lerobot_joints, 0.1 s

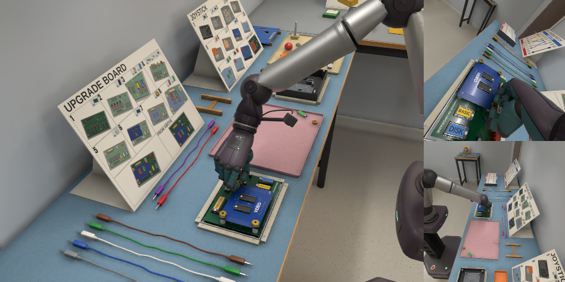R joints 21 36 34 96 23 46 -91, 524 145 31, 0 -1 -100, 14 99 0, 6, tips 18 31 107, 18 60 108, 7 44 74, -10 40 66, -21 39 60. Torso joints 596. Base. Camera 275 859 693, 33 -75 -57, -92 -39 -3
{"j1.pos": 20.7, "j2.pos": 35.6, "j3.pos": 33.6, "j4.pos": 95.7, "j5.pos": 23.4, "j6.pos": 46.0, "j7.pos": -91.2, "grip.pos": 6, "thumb_x.pos": 17.6, "thumb_y.pos": 31.1, "thumb_z.pos": 107.1, "index_x.pos": 18.1, "index_y.pos": 59.8, "index_z.pos": 108.1, "middle_x.pos": 6.7, "middle_y.pos": 43.7, "middle_z.pos": 73.6, "ring_x.pos": -9.9, "ring_y.pos": 40.0, "ring_z.pos": 66.1, "little_x.pos": -21.1, "little_y.pos": 39.0, "little_z.pos": 59.5, "t1.pos": 596.2, "forward.pos": 0.0, "left.pos": 0.0, "turn_left.pos": 0.0}

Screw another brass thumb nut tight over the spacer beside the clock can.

{"j1.pos": 17.8, "j2.pos": 45.1, "j3.pos": 36.5, "j4.pos": 81.4, "j5.pos": 11.6, "j6.pos": 68.6, "j7.pos": -106.6, "grip.pos": 6, "thumb_x.pos": 17.4, "thumb_y.pos": 29.1, "thumb_z.pos": 106.7, "index_x.pos": 19.1, "index_y.pos": 54.8, "index_z.pos": 108.1, "middle_x.pos": 6.6, "middle_y.pos": 43.8, "middle_z.pos": 73.7, "ring_x.pos": -9.9, "ring_y.pos": 40.2, "ring_z.pos": 65.5, "little_x.pos": -20.9, "little_y.pos": 38.9, "little_z.pos": 59.5, "t1.pos": 596.3, "forward.pos": 0.0, "left.pos": 0.0, "turn_left.pos": 0.0}
